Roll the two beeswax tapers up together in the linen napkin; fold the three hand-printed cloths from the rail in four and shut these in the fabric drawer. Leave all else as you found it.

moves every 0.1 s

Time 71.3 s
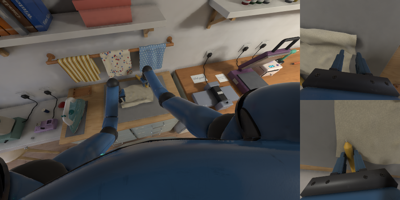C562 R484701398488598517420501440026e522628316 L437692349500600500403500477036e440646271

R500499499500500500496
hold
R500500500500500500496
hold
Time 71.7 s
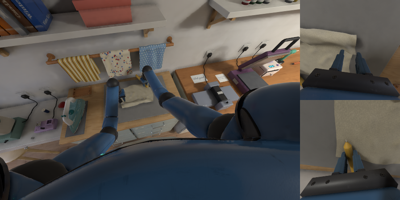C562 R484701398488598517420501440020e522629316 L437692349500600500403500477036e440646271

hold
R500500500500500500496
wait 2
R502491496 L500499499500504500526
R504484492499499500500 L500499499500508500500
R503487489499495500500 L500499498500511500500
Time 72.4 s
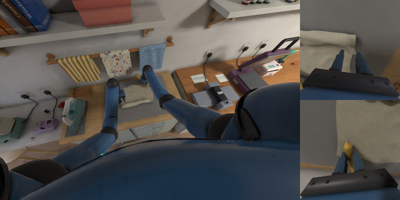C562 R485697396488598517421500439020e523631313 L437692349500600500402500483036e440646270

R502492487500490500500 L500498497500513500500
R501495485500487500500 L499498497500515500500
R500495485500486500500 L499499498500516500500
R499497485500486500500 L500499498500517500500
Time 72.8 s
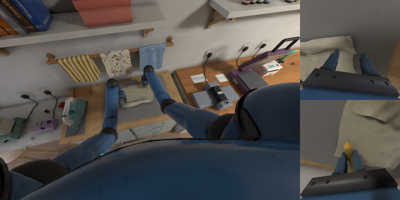C562 R486694390485598514433500426020e525636308 L436692348500600500400500505062e440647270

R498498485500486500500 L500499497500517500500
R498498485500486500500 L500500497500516501500
R498499486499486500500 L500500497500516501500
R498499487499485501500 L500499497500517500500
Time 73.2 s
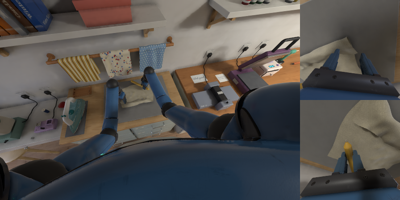C562 R485694384482598510451500413020e526639305 L437692347499600500405500531062e440647269

R498499488500485501500 L500499497500517500500
R498500490500486500500 L500500498500516500500
R496500491500486500500 L500500498500516500500
R496500490500486500500 L500500498500517500500
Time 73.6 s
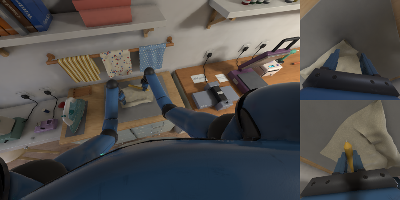C562 R484694380480598506470500405020e527640303 L437692346500600500414500552062e440648268

R496500490500486500500 L501500498500517500500
R496500491500486500500 L501500498500516500500
R496500491500486500500 L501500497500516500500
R496500490500486501500 L501501497500517500500
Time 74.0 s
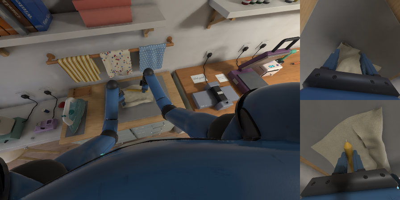C562 R482694376480598501491500400020e526640302 L437692345500600500431500572062e440648267

R496500490500486501500 L501501498500517500500
R497501488500485500500 L501501498500516500500
R497501487500486500500 L501501498500516500500
R498503487500488500500 L501502498500515500500
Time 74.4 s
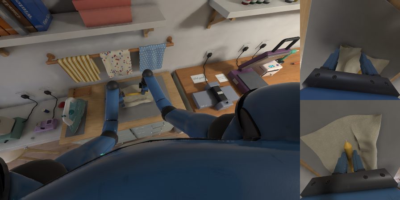C562 R481694370480598497514500401020e526641300 L437692344500600500452500587062e440648266

R498504487500489500500 L501501498500513500500
R499506488500491500500 L501501499500509500500
R500507490500494500500 L501500499500506500500
R500504495 L500500499
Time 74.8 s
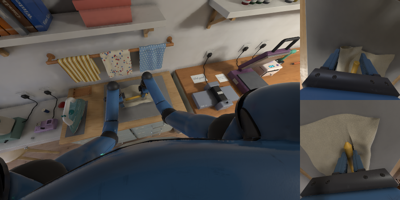C562 R480697365480598494529500404020e527643297 L438693344500600500468500595062e441649265

R500501499 L500500500500501500500
hold
hold
hold
R500500500
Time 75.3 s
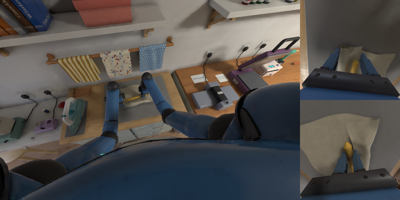C562 R480698364480598494530500405020e527643297 L438693344500600500470500595062e441649265

R500501500
R500503499
R500504499
R500504500
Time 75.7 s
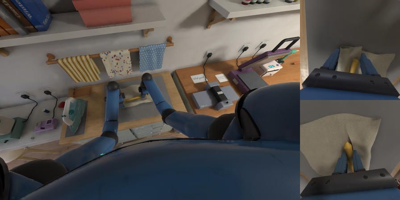C562 R480699364481598493530500405020e527643297 L438693344500600500469500595062e441649265

R500504500
R500503500
R500502500500499501500
hold
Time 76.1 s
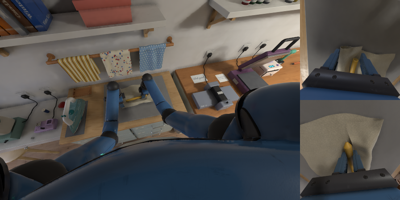C562 R480701365480598493531500405020e527643297 L438693344500600500469500595062e441649265

hold
hold
R500499499500500499510
R500499499500500499506
hold
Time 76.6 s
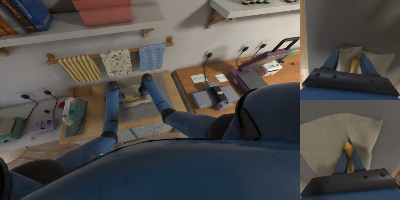C562 R480700364480598493531500405028e527643297 L438693344500600500469500595062e440649265

R500500500
hold
hold
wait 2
R500493500501500500508
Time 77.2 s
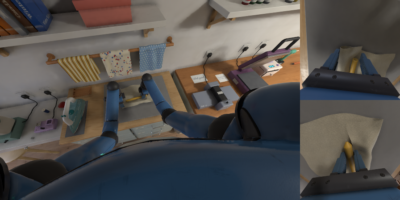C562 R480701364480598493531500405026e527643297 L438693344500600500469500595062e440649265

R501487500
R503486500
R507487501500501499500
R515491500501501496500
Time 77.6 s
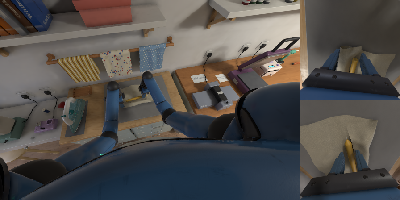C562 R481695365481598494531501405034e527643296 L438693344500600500469500595062e441649265

R522495499502500493500
R526498497502500492500
R526500496503500492500
R522504494502500493500
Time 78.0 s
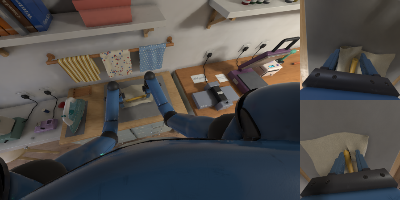C562 R492694364492600498530501405034e530646293 L438693344500600500469500595062e440649265

R516507493502500494500
R511507494501500495500
R508506496501500497500
hold
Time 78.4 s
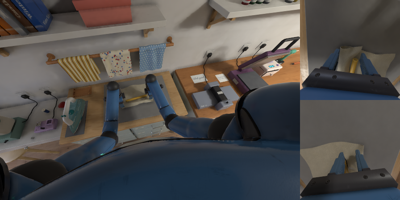C562 R497696362499600500530500405034e531648289 L438693344500600500469500595062e440649265

R501501499
hold
hold
R500500500 L499501501500500500493
R500501500500500499500 L499503502
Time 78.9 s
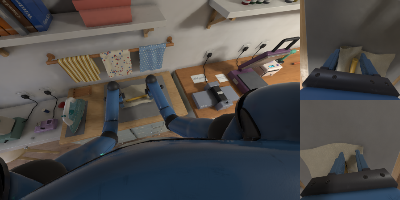C562 R498697361499600500530501405034e532648289 L438693344500600500469500595062e440648265

R500503499 L499506502
R499504499 L499507502
R499504499499499500500 L500508501500500499493
R500503500 L500508500
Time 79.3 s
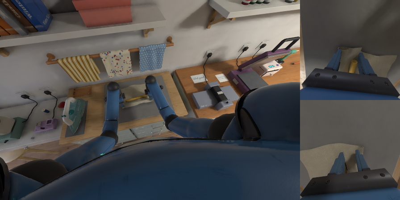C562 R498699361500600500531500405034e531648289 L437697345500600500469500595050e440648266

R500503500 L500508500501500500493
R500504500 L500508500
R500503499 L500506500500500500493
L500503500
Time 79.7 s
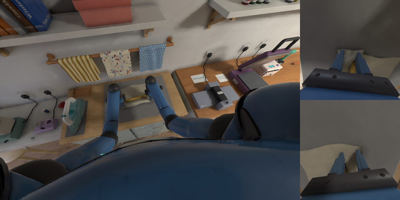C562 R498700361500600500531500405034e531648289 L437700345500600500469500595036e440649265

R500501500
hold
hold
L500501500
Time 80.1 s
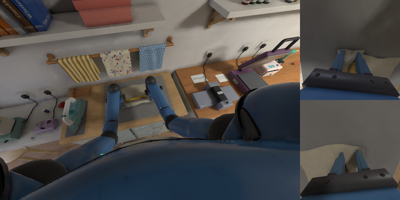C562 R498701361500600500531500405034e531648289 L437700345500600500469500595036e440649265

hold
hold
R500500500 L501501500
R500501500 L501502500
R500502500 L500502500
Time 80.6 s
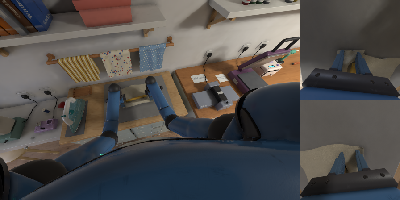C562 R498701361500600500531500405034e531648289 L437701345500600500469500595036e440649265

R500502500501500500500 L500502500
L500502500
R501501499 L500502499
R501502500 L500503500
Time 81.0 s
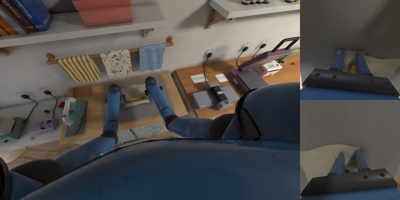C562 R498701361500600501531500405034e532648288 L437702345500600500469500595036e440649265

hold
L500501500
hold
hold
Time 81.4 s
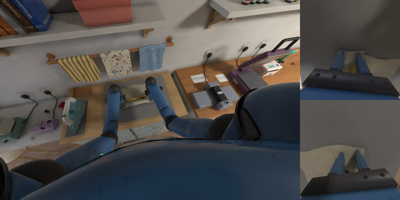C562 R498702361500600500531500405034e532648289 L437702345500600500469500595036e440649265

hold
hold
hold
R500500500500501500495 L500501500500501501495
hold
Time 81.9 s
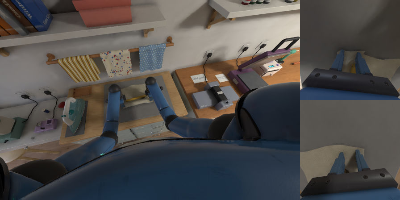C562 R498702361500600500530500405034e532648289 L437702345500600500470500595036e440649265

L500501500500500500500
L500501500500500500495
R499500500500500500495
L500501500500500500495
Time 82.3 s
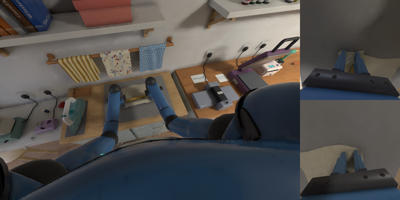C562 R498702361500600500530500405024e532648289 L437702345500600500470500595027e440649265

R500500500500500500495
L500501500500500500495
R500500500500500500495
L500501499500500500495
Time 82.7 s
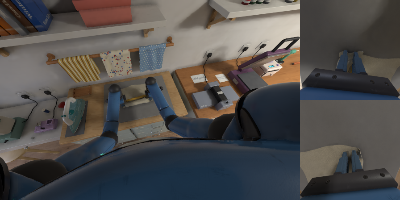C562 R498702361500600500530500405015e532648289 L438702345500600500470500595019e440649265

R500500500500500500495
L500501500499500500496
R500501500500500500497
L500502500500500500497
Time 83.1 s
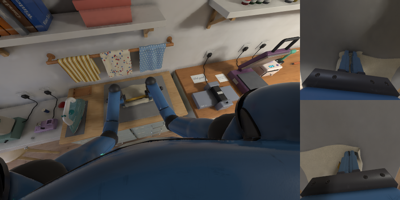C562 R498702361500600501530501405004e532648289 L437702345500600500470500595011e440648266

R500501500500500500497
L500502499500500500497
hold
L500502500500500500497
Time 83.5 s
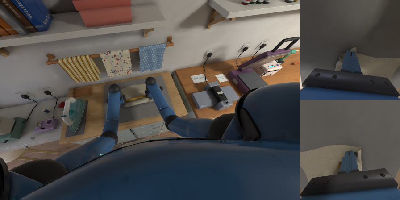C562 R498702361500600501530501405002e532648289 L437702345500600500470500595003e440649265

hold
R500501500500499500505
L500502499
hold
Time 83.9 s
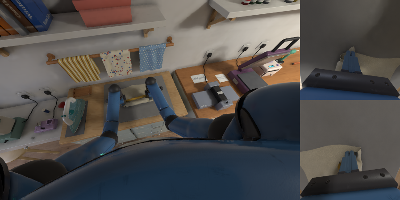C562 R498702361500600501531501405002e532648289 L437702345500600501470499595002e440649265

L500502499499500500505
hold
hold
hold
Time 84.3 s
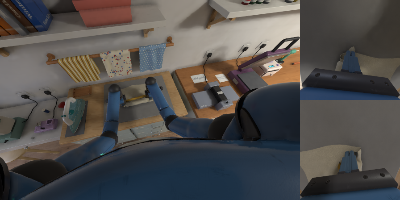C562 R498702361500600501531501405002e532648288 L437702345500600500470500595002e440649266

hold
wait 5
R500500500 L500501499
R500498500 L500499499
R500496500499501500500 L500496499
